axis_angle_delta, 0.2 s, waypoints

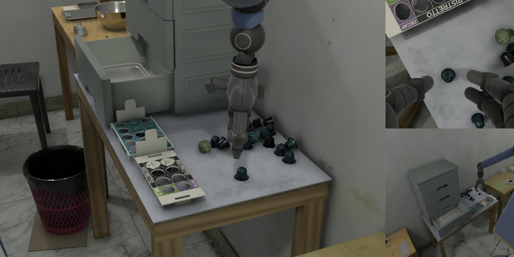R 778 -386 83, -3 3 -100, 50 87 1, 50, tips 0 -37 177, 15 35 178, -15 35 179. Base. Camera 224 -1342 695, 37 81 -46, 91 -42 0

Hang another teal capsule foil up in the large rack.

position: 0.4 -0.5 -2.1; rotation: -0.60 -0.80 -0.02 2.3; gripper: 4.9; thumb: 0.0 0.0 0.0; index: 0.0 0.0 0.0; middle: 0.0 0.0 0.0
base: 0.0 0.0 0.0
